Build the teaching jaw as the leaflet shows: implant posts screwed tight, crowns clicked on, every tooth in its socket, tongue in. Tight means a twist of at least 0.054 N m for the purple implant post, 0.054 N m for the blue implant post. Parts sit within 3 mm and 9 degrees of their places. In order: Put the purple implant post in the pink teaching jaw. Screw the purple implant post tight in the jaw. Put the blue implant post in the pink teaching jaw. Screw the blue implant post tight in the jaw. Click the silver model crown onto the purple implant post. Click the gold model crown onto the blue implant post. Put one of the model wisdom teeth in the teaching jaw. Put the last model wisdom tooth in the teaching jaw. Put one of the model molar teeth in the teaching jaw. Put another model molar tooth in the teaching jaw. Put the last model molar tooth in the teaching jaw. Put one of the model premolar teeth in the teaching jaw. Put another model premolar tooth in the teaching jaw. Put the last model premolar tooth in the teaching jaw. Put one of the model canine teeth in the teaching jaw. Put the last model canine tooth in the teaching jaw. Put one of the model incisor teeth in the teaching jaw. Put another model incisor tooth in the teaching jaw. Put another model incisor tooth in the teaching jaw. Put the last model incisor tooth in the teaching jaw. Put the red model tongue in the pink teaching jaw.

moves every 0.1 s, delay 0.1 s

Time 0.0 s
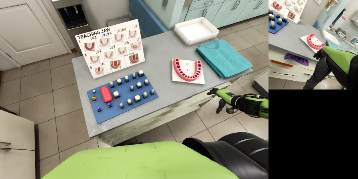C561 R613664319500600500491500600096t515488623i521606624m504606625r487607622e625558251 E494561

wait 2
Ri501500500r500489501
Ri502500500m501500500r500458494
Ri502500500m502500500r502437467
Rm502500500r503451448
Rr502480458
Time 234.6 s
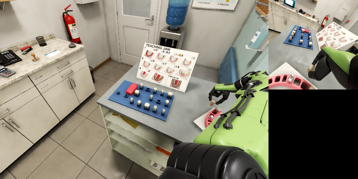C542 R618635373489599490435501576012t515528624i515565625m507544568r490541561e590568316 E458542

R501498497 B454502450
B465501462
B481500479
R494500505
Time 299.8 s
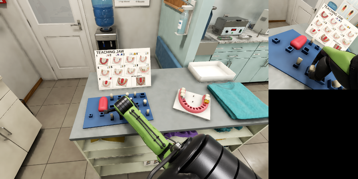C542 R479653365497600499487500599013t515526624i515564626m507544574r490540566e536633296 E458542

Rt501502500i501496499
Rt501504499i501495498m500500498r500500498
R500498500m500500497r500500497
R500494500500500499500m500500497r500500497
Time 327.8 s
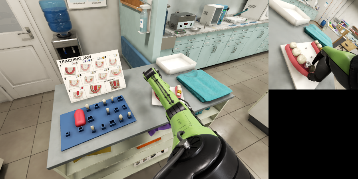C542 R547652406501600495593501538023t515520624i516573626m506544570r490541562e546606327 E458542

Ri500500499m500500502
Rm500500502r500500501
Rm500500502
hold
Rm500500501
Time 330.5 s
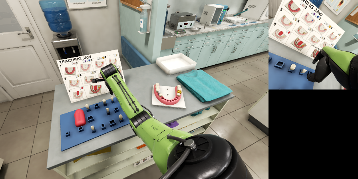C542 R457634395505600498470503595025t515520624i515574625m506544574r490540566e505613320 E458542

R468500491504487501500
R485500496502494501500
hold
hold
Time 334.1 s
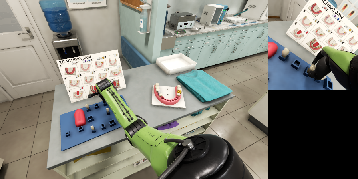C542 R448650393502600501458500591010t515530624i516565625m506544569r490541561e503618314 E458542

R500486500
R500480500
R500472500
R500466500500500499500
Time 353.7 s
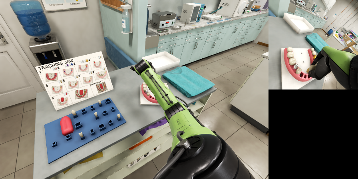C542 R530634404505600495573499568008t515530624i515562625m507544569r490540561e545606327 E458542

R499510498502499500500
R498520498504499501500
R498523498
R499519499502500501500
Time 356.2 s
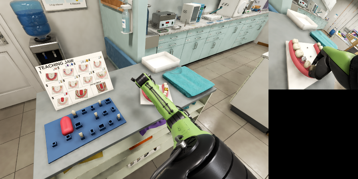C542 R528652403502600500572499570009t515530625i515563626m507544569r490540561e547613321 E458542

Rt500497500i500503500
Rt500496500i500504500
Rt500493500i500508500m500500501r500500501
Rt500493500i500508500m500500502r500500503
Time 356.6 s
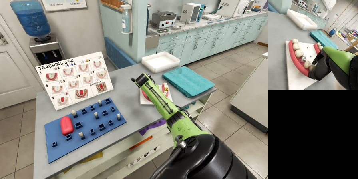C542 R528652403502600500572499570016t515525625i515568626m507544569r490540561e547613321 E458542

Rm500499503r500500504
Rt500498500m500500502
Rm500500503r500500502
hold
hold
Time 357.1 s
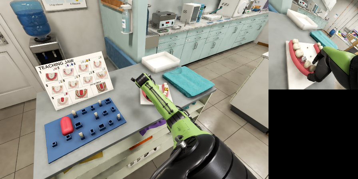C542 R528652403502600500572499570024t515520625i515574626m507543574r490540566e547613321 E458542

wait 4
R500496500
R500489500500500499500
R499478500499500498500
R499467500498500498500
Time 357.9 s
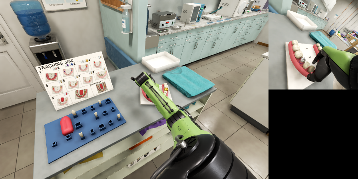C542 R528649403503600500572498570024t515520625i515574626m507543574r490540566e547613321 E458542

R491464503497496499500
R475468508497489501500
R459479512497482503500
R449491515497478504500
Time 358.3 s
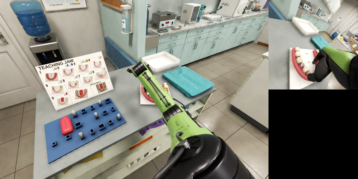C542 R518634406502600496560502580024t515520625i515574626m507543574r490540566e539608328 E458542

R444498516498476504500
R443500515500476504500
R443500514501477503500
R442500513501477503500
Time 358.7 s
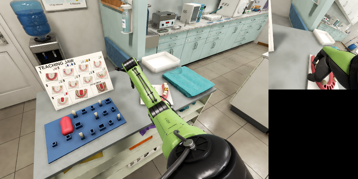C542 R495634413499600494528506596024t515520625i515574626m507543574r490540566e523606330 E458542

R442500512502477502500
R442500511504478502500
R447500509504481502500
R456500506504484501500
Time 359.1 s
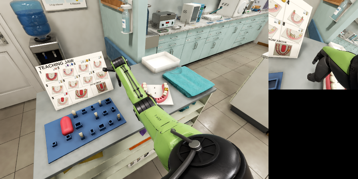C542 R473633417498600497500503600024t515520625i515574626m507543574r490540566e512602331 E458542

R469501503503488500500
R486501501
R497500500
hold
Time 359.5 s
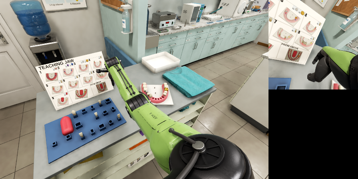C542 R463634419499600499486500599024t515520625i515574626m507543574r490540566e504598332 E458542

hold
B498500504
B494500515
B487500531
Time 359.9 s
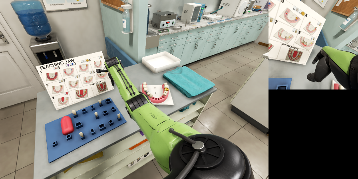C542 R463634418498600499486500599024t515520625i515574626m507543574r490540566e504598331 E458542

R499499498 B480499546
B475499558
R499498498 B473498564
R500499499500500500500 B471498568
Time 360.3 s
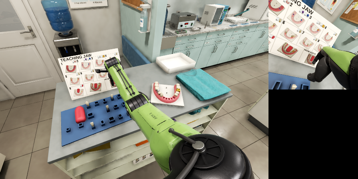C542 R462634418498600499486500599024t515520625i515574626m507543574r490540566e505598333 E458542

R499500500 B471498566
B474499560
B478499552
B483499540
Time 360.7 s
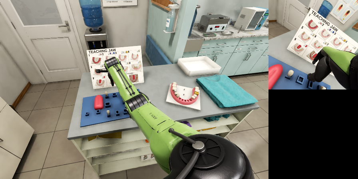C542 R462633418498600499486500599024t515520625i515574626m507543574r490540566e505598333 E458542

R500501501 B490500525
R501501502
hold
R500501502
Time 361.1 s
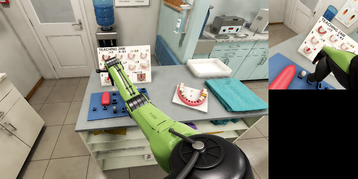C542 R463633419498600499486500599024t515520625i515574626m507543574r490540566e504598332 E458542

hold
hold
hold
hold
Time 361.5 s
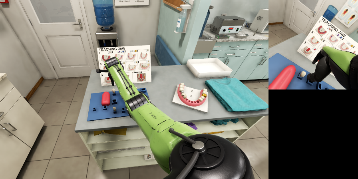C542 R463633419498600499486500599024t515520625i515574626m507543574r490540566e504598332 E458542

R498518500500499500500
R496535500500498500500
R496540500
R498534500500499501500
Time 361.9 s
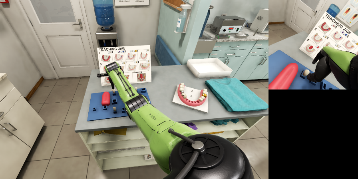C542 R462643419498600499484501599024t515520625i515574626m507543574r490540566e503599331 E458542

R500526500
R501519500
R500509500
hold
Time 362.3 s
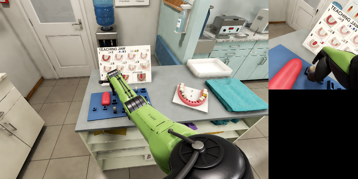C542 R461654419497600499483501599024t515520625i515574626m507543574r490540566e502599330 E458542

hold
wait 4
R501500500
hold
hold
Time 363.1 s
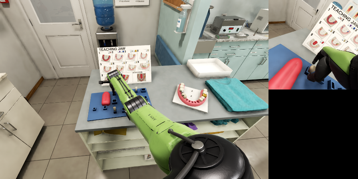C542 R462654419497600499484501599024t515520625i515574626m507543574r490540566e502599330 E458542

R500500500
hold
Rt500505500i500494500
Rt500506500
Rt500506500i500493500
Rt500505500i500493500
Rt500505500i500493500
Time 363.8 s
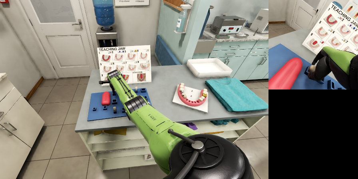C542 R462654419497600499484501599014t515526625i515567626m507543574r490540566e502599330 E458542

Rt500505500i501493500
Rt500505500i501493500
Rt500504499i500494498m500500499
R500499500m500500497r500500498
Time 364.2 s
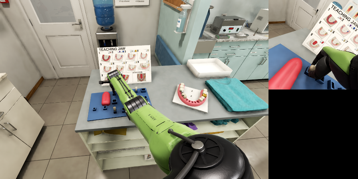C542 R462654419497600499484500599009t515529625i516562627m507543574r490540566e502599330 E458542

R500496500r500500497
R500492500m500500497r500500497
R500491499m500500497r500500497
R500491499
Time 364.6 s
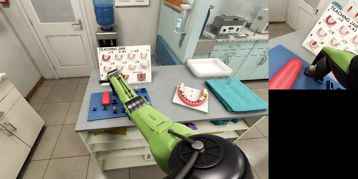C542 R462652419498600499484500599009t515528625i515561626m507544571r490540563e502599330 E458542

R500490500
R500489500500500500500
R499483500
R500476500500500499500
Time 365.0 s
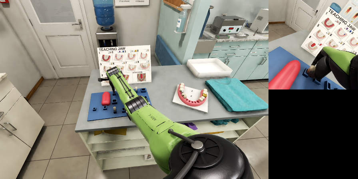C542 R462647418498600499484500599009t515528625i515561626m507544569r490540561e503599330 E458542

R500468500
R500467500
R499479500
R500493499500500500500
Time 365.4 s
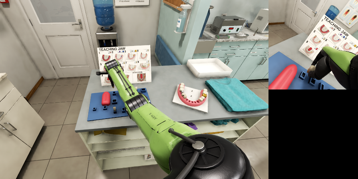C542 R462634419499600500484500599009t515528625i515561626m507544569r490540561e503597332 E458542

hold
R500500500
R502500502501501501500
R516500512509504504500
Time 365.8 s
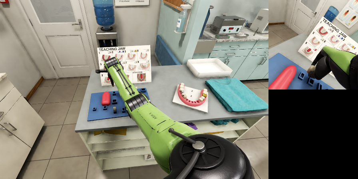C542 R462634419499600500484500599009t515528625i515561626m507544569r490540561e503598331 E458542

R533502521518507507500
R549503523524508509500
R558502519527506510500
R562501510526501508500
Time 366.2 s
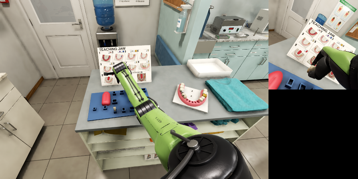C542 R474634427491597523494477597009t515528625i515561626m507544569r490540561e517607329 E458542

R564501502525496506500
R565501493522491503500
R565501487518486501500
R563500483513482499500
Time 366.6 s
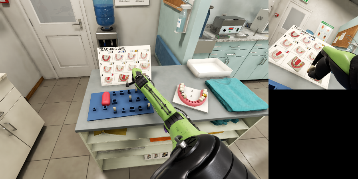C542 R501634429481581555493443582009t515528625i515561626m507544569r490540561e550614319 E458542

R560500481507480496500
R560500480500479494500
R560500482495480493500
R561499484490483493500
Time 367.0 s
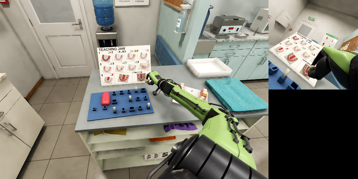C542 R530634421467577555465436569009t515528625i515561626m507544569r490540561e584590314 E458542

R562499486487487492500
R562498487485492492500t501505498i501497499m500500499r500501499
R562497486483495493500
R561497486483499493500
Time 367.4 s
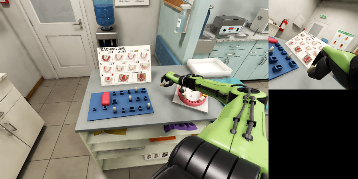C542 R553634414467588535448452571009t515528625i515561626m507544569r490541561e589574317 E458542

R561498485483503494500
R562499483484506494500
R561499481485508494500
R560500478485510494500
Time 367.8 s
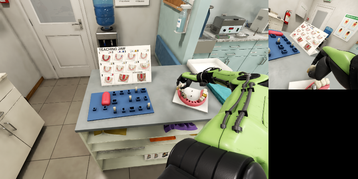C542 R583634405476597511447478582009t516529624i516562626m507544568r490541560e589563320 E458542

R557500476486511495500
R549499477489511495500
R538499480491509496500
R522499488
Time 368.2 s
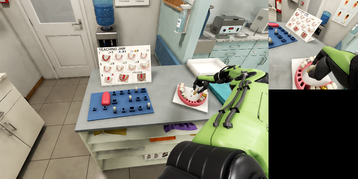C542 R603634396482598496458496591009t516529624i516562626m507544568r490541560e589563320 E458542

R508499496498502499500
hold
hold
R502510498502499497500
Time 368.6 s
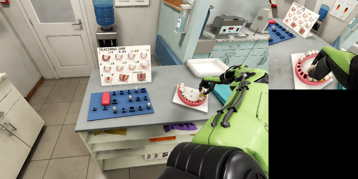C542 R609634393484598492462501593009t516529624i516562626m507544568r490541560e589563319 E458542

R503520496504497496500
R502523496504498496500
R500520498503499496500
R499512499
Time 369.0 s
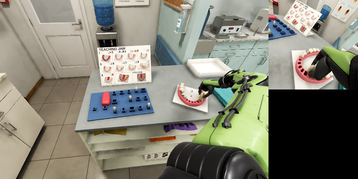C542 R609642392490599497460499592009t516529624i516562626m507544568r490541560e591566317 E458542

R499504500501500499500
hold
R500499500
hold
